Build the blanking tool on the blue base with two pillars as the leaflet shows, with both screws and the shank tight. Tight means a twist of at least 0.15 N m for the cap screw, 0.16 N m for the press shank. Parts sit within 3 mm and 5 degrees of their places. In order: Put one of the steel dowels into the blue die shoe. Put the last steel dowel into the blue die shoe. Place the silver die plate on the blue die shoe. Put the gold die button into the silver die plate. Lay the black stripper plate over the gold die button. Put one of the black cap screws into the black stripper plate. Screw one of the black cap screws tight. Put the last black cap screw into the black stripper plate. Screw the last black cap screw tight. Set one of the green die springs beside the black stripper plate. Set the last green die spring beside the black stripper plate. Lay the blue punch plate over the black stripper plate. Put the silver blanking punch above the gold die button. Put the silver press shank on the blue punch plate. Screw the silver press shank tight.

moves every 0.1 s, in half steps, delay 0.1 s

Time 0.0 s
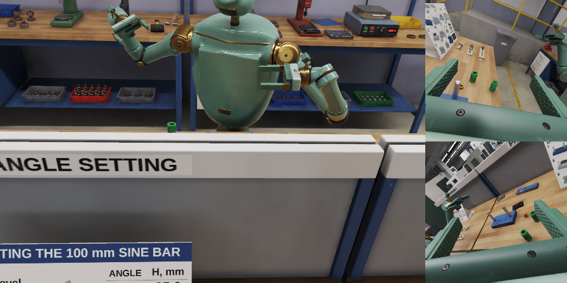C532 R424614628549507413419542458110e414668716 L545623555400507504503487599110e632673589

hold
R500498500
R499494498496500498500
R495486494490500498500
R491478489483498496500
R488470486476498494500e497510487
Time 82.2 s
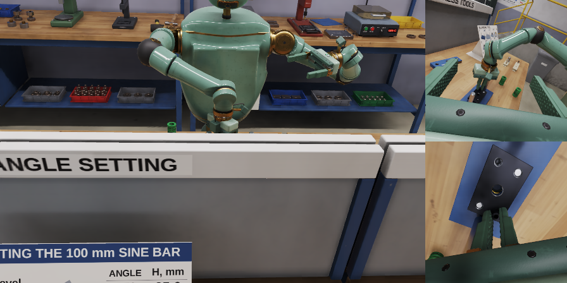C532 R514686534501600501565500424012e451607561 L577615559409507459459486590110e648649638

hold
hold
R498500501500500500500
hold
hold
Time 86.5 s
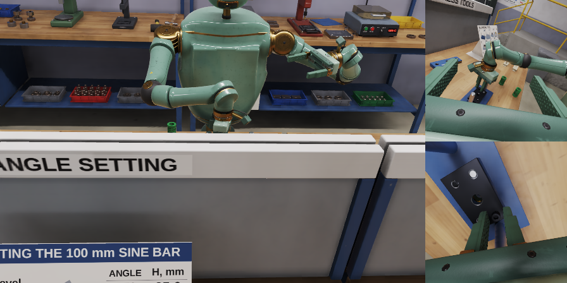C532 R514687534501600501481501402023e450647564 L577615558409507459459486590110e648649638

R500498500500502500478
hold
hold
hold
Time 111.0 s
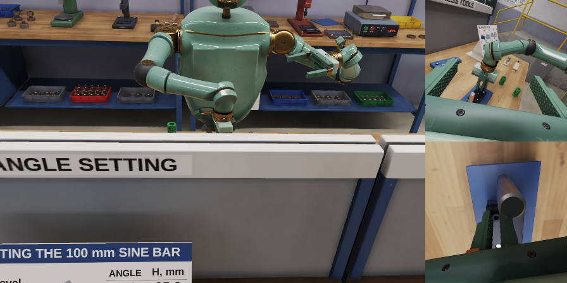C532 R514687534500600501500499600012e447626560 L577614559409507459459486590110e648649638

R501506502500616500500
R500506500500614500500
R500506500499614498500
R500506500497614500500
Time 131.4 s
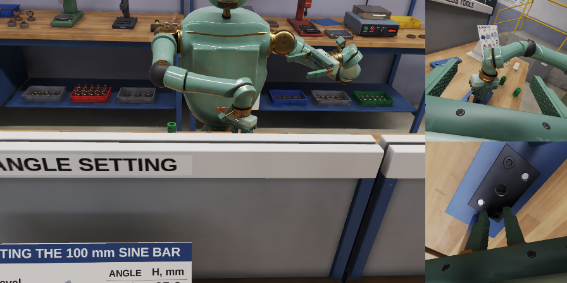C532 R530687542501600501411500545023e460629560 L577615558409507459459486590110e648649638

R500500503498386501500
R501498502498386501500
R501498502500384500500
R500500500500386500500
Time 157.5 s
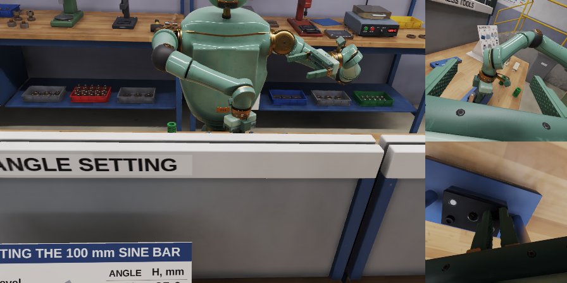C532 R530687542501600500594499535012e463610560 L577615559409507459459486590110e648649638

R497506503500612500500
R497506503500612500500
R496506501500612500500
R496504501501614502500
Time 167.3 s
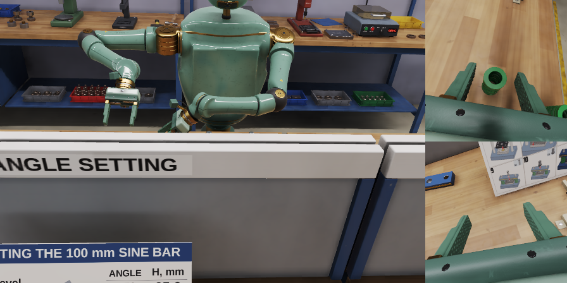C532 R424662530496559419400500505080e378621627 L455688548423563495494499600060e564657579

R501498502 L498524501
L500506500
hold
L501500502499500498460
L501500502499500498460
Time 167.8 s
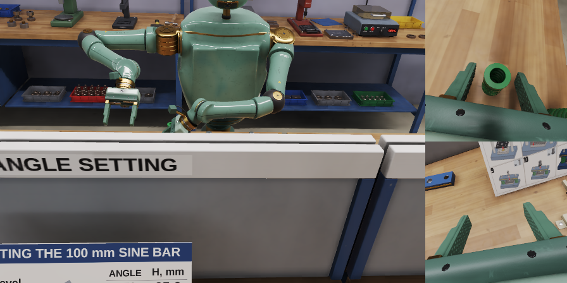C532 R424662530496559419400500505080e378621627 L455692548423563495493500600060e564658580

L500498500500500500460
L500498500500500500490
L500498500500500500490
L500498500500500500490
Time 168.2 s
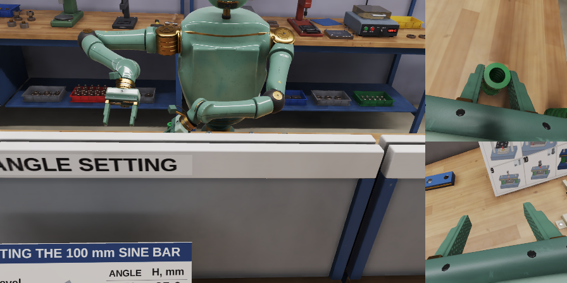C532 R424662530496559419400500505080e378621627 L455692548423564495493500600035e563658580

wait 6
L501498502
hold
L501496502
hold
hold
L501488502
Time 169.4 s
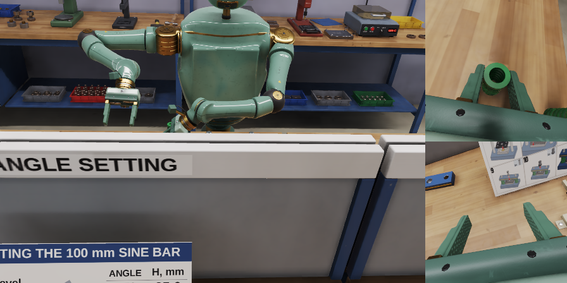C532 R424662530496559419400500505080e378621627 L455691548423564495493500600035e564658580

L501472502
L501446502e502482490
L501424502
L504410499
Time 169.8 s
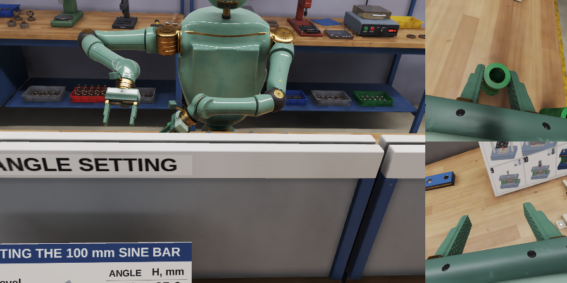C532 R424662530496559419400500505080e378621627 L455683549423564495493500600035e564654578

L513406500
L541420496
L569436491
L588456486
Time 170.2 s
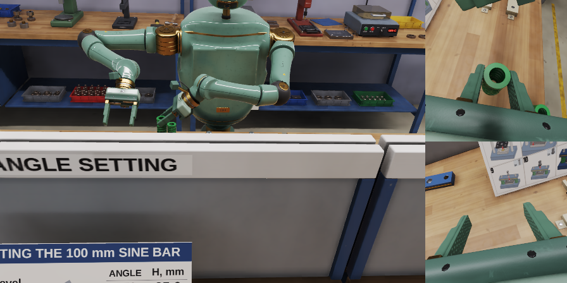C532 R424662530496559419400500505080e378621627 L461665548423564495493500600035e572645573

L593470486
L598478485
L599480487500500500500
L600482485
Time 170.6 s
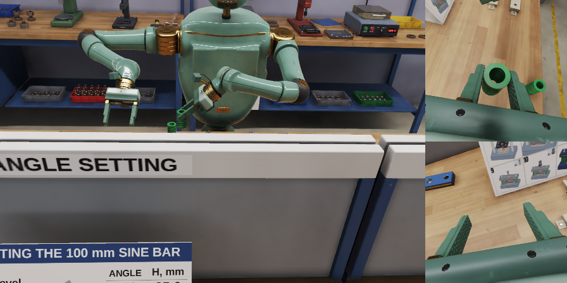C532 R424662530496559419400500505080e378621627 L481659545423564495493500600035e590643574

L600482485
L598482485501500502500
L598482485
L598488485e564500529
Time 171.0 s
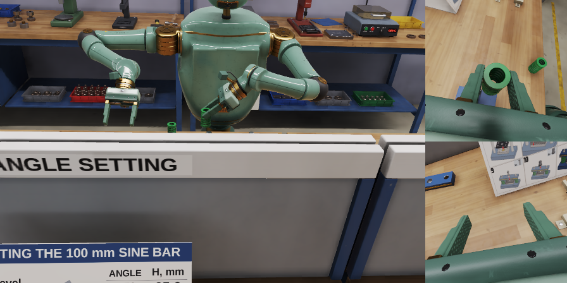C532 R424662530496559419400500505080e378621627 L503654541423563494493500600035e607642579

L591494486
L567510490
L543524495
L519522497
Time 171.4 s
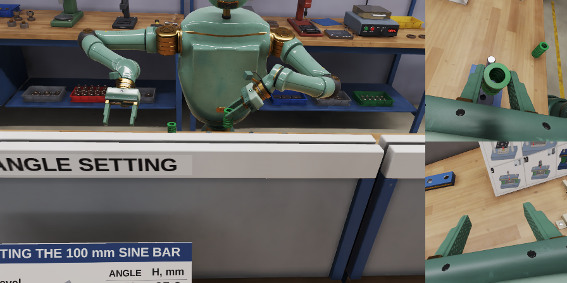C532 R424662530496559419400500505080e378621627 L520655539423563494493500600035e617643585

hold
hold
hold
L475498498
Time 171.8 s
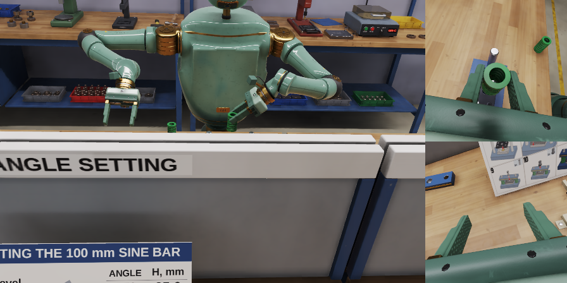C532 R424662530496559419400500505080e378621627 L521657539423563494493500600035e617644585

L448496494
L434496493
L434496493
L439496494499500498500
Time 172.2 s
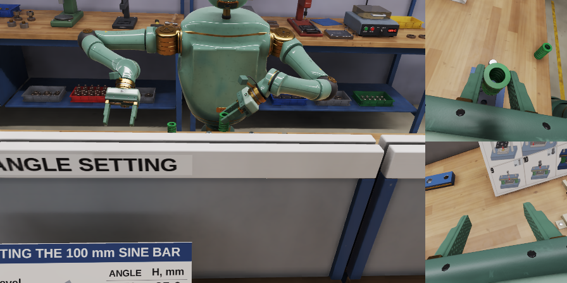C532 R424662530496559419400500505080e378621627 L510657537423563495493500600035e607643579

L448496494
L469502498
L492510499
L503512500
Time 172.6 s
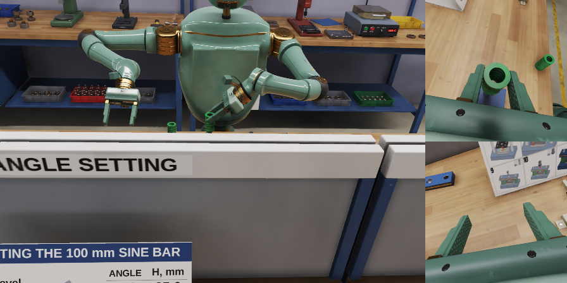C532 R424662530496559419400500505080e378621627 L501657536423564495493500600035e601643577

L503512500
L500520500
L498530501
L501540502
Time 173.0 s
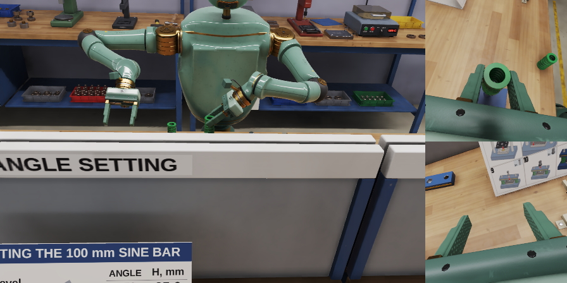C532 R424662530496559419400500505080e378621627 L501661536423564495493500600035e601645578

L501546502
L501550502
L500554500
L500554500
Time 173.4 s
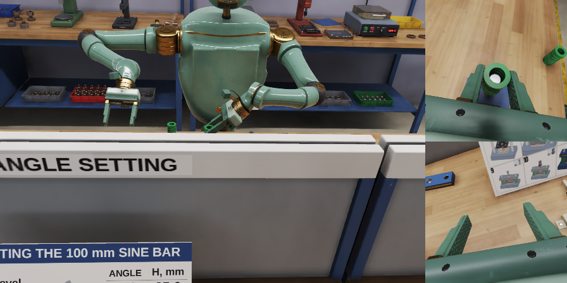C532 R424662530496559419400500505080e378621627 L501672536423564495493500600035e601651580

L500548503
L501542502
L500532500
L498518501
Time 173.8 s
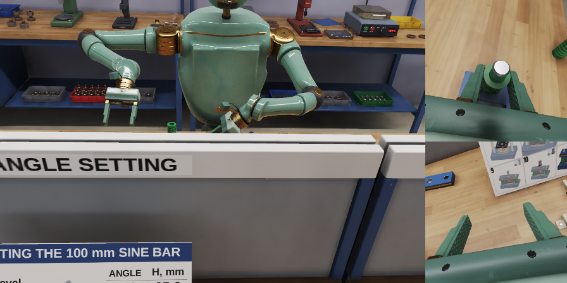C532 R424662530496559419400500505080e378621627 L501682536423564495493500600035e601656582

hold
hold
L500500500500500500510
hold
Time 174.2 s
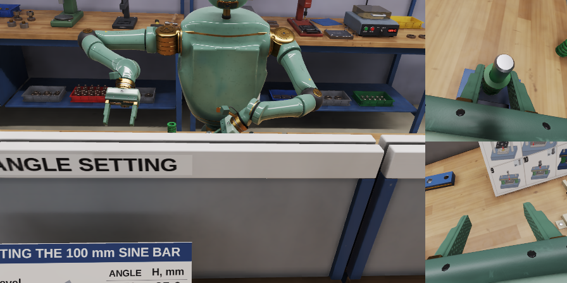C532 R424662530496559419400500505080e378621627 L501684536423564495493500600036e600656582

hold
hold
L501496502
L507488502
L515474503
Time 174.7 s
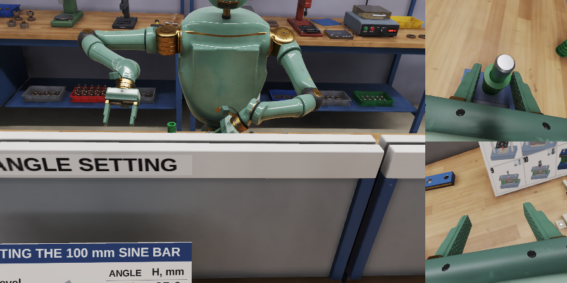C532 R424662530496559419400500505080e378621627 L501684536423564495493500600045e601656582

L525450502
L532426504
L527410504
L508406509
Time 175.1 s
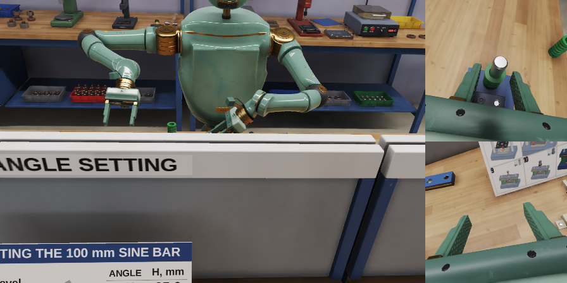C532 R424662530496559419400500505080e378621627 L507671536423564494493500600045e607648581

L473432533500506500500e487474485
L443468559500512500504e467494486
L429502571500514500500e458510488
L428522572499512498506
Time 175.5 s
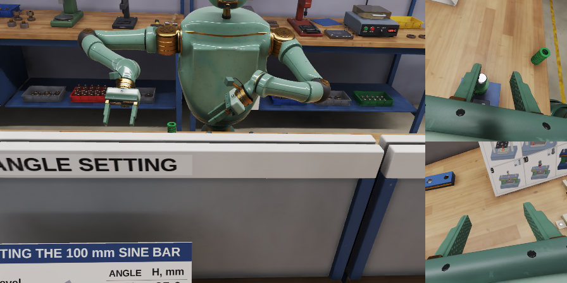C532 R424662530496559419400500505080e378621627 L499660545423564499498500600049e601645578

L428534572500512497500
L427536575502514499504
L427536575500514500500
L429534574500514500503
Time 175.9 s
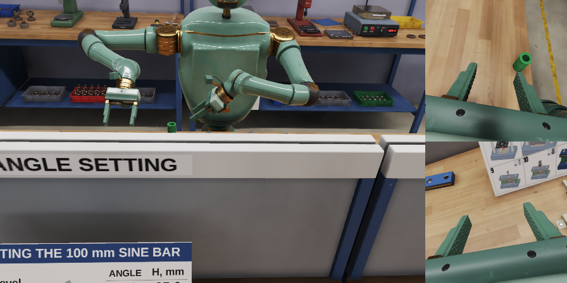C532 R424662530496559419400500505080e378621627 L483667561424565506508500600057e590650577

L429536574500512500500
L434538567499512498500
L450540553499510498500
L469538534500506500500
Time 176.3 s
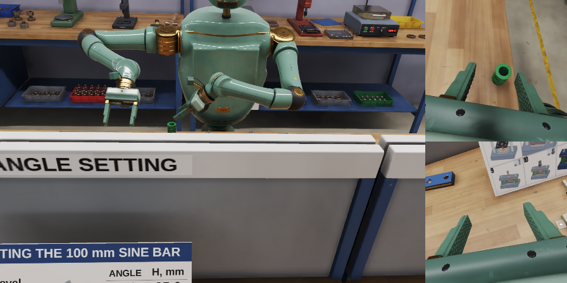C532 R424662530496559419400500505080e378621627 L468675575426566513518500598060e578655577

L486524514
L497508505
hold
hold
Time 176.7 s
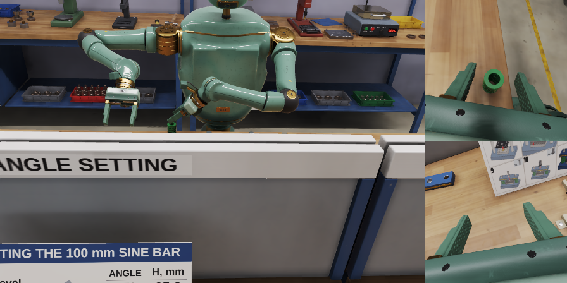C532 R424662530496559419400500505080e378621627 L465680578426566514519500598060e577657578

L494516502
L491532505
L491538505
L494536502
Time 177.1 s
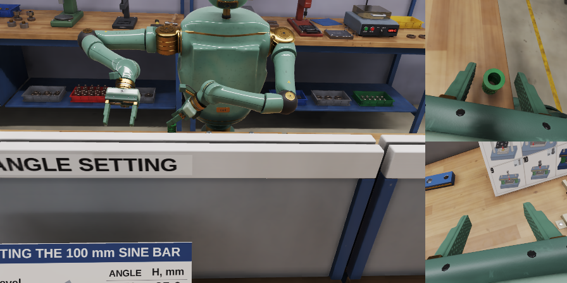C532 R424662530496559419400500505080e378621627 L464685579426566514519500598060e575659580

L496532501
L496530501
L498516501
hold
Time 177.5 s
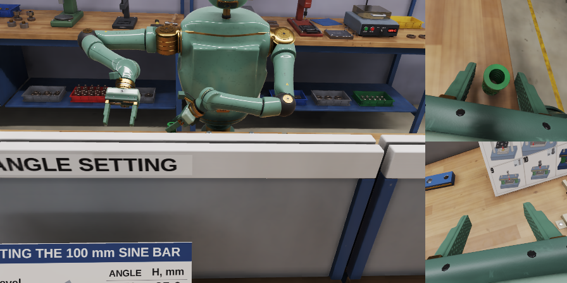C532 R424662530496559419400500505080e378621627 L463691579426566514519500598060e575662582

hold
L501500502502500499460
L500500500502500499460
L500498500500500500460
L500498500498500501490
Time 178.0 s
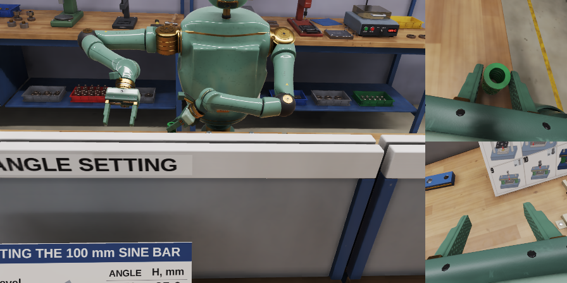C532 R424662530496559419400500505080e378621627 L463692579426566515519499598035e575662581

L501498502500500500490
L501498502500500500490
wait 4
L500488500
L503472500
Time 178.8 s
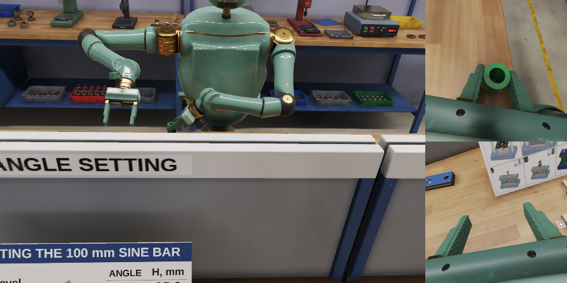C532 R424662530496559419400500505080e378621627 L463691579426566515519500598035e575662581

L515450493500498500500
L531434484500494500500e527474485
L558438469500488500500e551478488
L577454458500486500500
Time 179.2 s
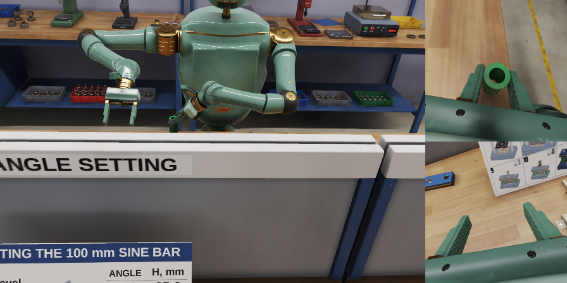C532 R424662530496559419400500505080e378621627 L468680577426566512516500599035e581657578

L588460452500484500500
L589462450500482500500
L590462452500482500500
L590464452500482500500
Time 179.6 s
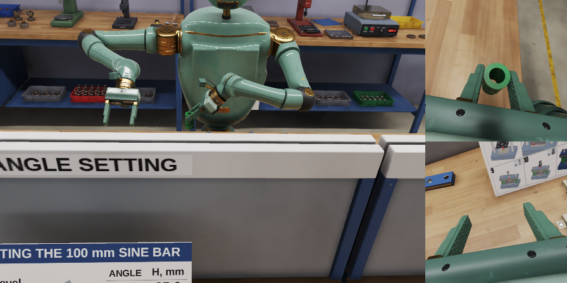C532 R424662530496559419400500505080e378621627 L487671566425566502503500600035e599652580

L592464451500482500500
L591462449500482500500
L589462450500482500500
L590462452500482500500
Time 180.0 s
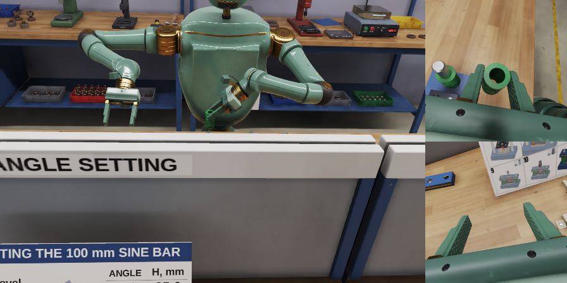C532 R424662530496559419400500505080e378621627 L506663555425566492489500599035e614647584

L592462451500482500500
L591464449500482500500
L589466450500482500500
L586472453500484500500
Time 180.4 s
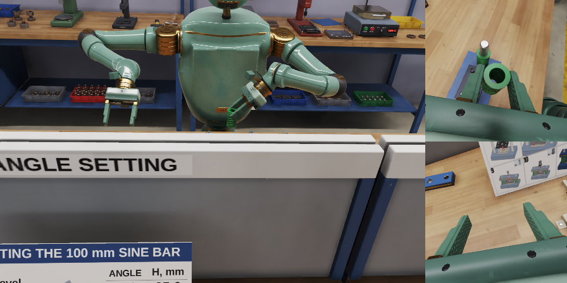C532 R424662530496559419400500505080e378621627 L526656545427566482476500597035e626642591

L567494464500488500500
L543516476500492500500
L519518489
L506504498499498498500
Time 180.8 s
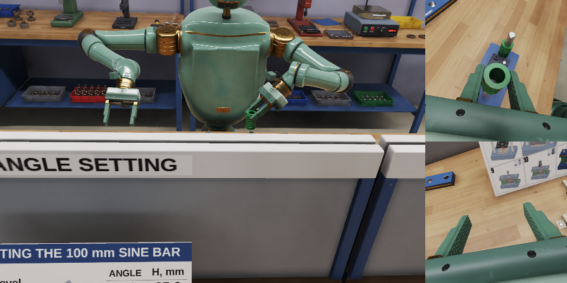C532 R424662530496559419400500505080e378621627 L539656538428566476468500595035e631641595

L501498502
hold
hold
L501502502501500502500
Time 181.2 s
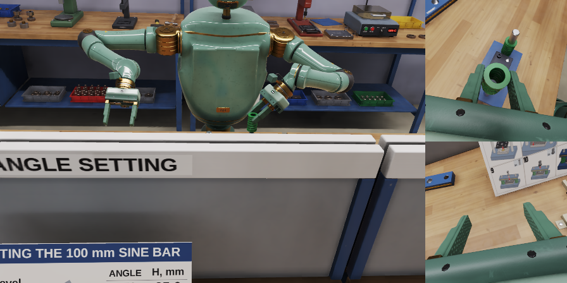C532 R424662530496559419400500505080e378621627 L539656538429566476468501595035e631641595

L504506502
L504510502
L501516502
L498524501
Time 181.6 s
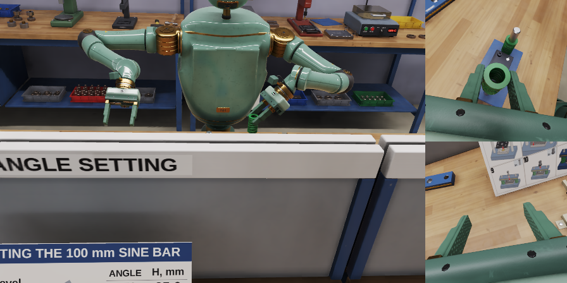C532 R424662530496559419400500505080e378621627 L539659538429566476468500595035e631642596

L498530501
L498538501
L501546502
L501552502
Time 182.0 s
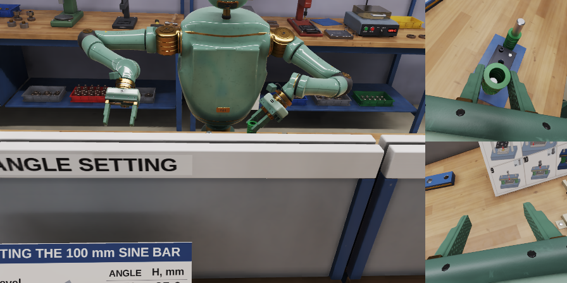C532 R424662530496559419400500505080e378621627 L539667538429566476468500595035e631646598

L501554502
L498554501
L498548501
L501540502
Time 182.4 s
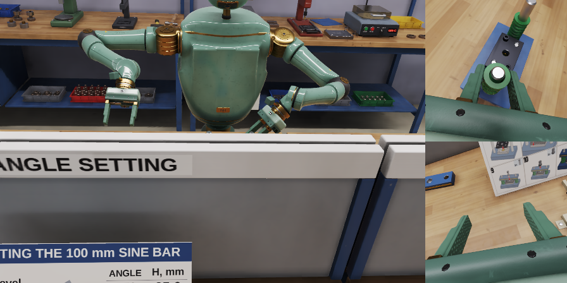C532 R424662530496559419400500505080e378621627 L539679538429566476468500595035e630652600

L501534502
L501520502
hold
hold
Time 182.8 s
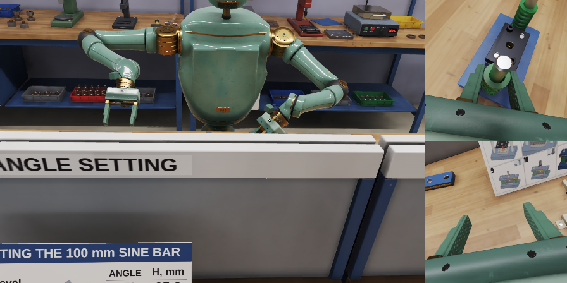C532 R424662530496559419400500505080e378621627 L539684538429566476468500595035e630654601

L498498501500500500510
hold
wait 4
L503498500
L507490502
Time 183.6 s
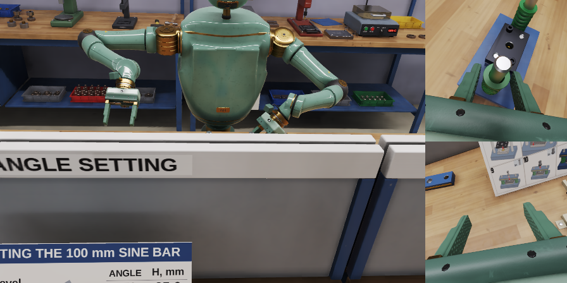C532 R424662530496559419400500505080e378621627 L539684538429566476468500595045e630654601

L514476504
L529458507
L546446508500498500500
L571462500502494499500
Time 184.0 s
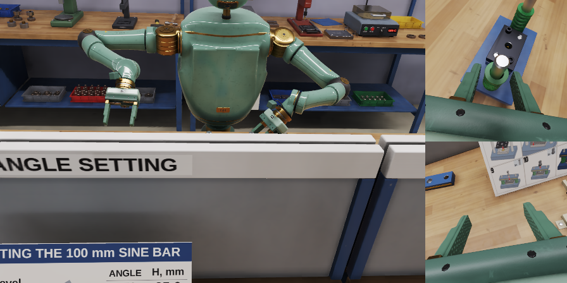C532 R424662530496559419400500505080e378621627 L544677539429566475467500595045e635649604

L589486490502490496500
L598504482502488496500
L599512481502488496509
L599516481503488495500
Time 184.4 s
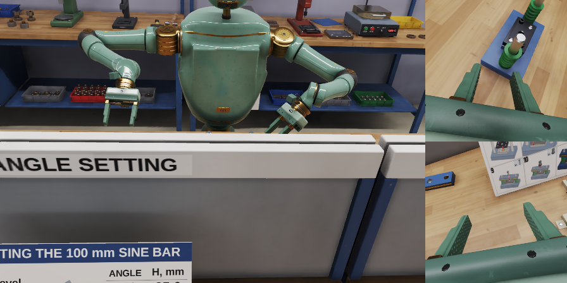C532 R424662530496559419400500505080e378621627 L563675536432568471460500592050e642644612

L601518480503488495509
L598516479503486495500
L599516481503486495509
L601516480503486495500
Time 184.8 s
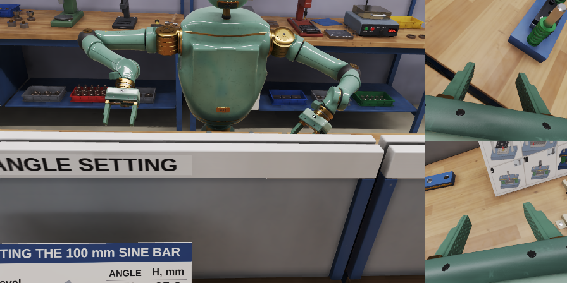C532 R424662530496559419400500505080e378621627 L585678532438571466452499587073e646641618

L598516479502488496510
L601516480503488495500
L599516481503486495500
L599516481502486493500
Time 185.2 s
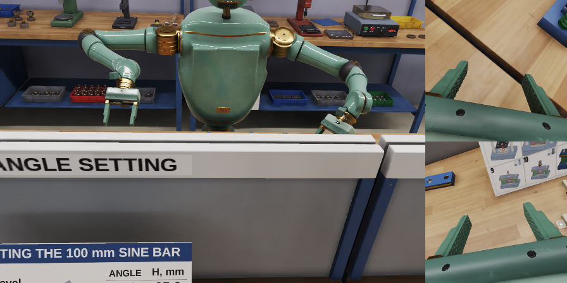C532 R424662530496559419400500505080e378621627 L607682528444574462444499583082e647640620

L595514482503488495500
L576512485502490496500
L558510488502492496500
L532504494500494497500
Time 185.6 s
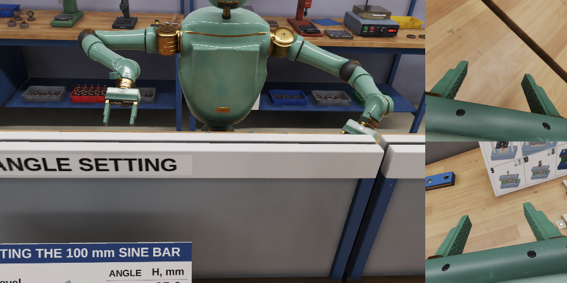C532 R424662530496559419400500505080e378621627 L626685524449576459437499578082e646640618

L509500498
hold
hold
hold
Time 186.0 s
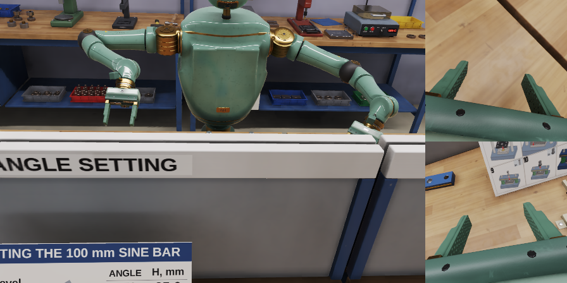C532 R424662530496559419400500505080e378621627 L628685524451576458436500576082e646640618

hold
B500500497
B501500490
B502501480
B503501469
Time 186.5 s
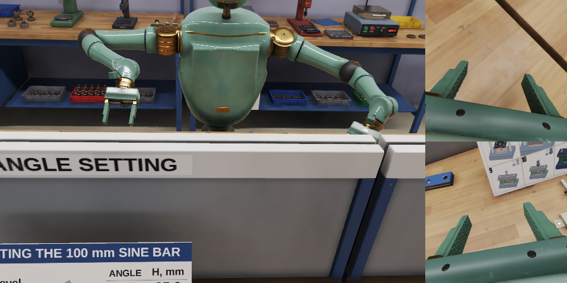C532 R422662531494559419400500507080e377621631 L625685521450576459437500578082e645639614

B504502459
B504502450
B505502442
B506502434
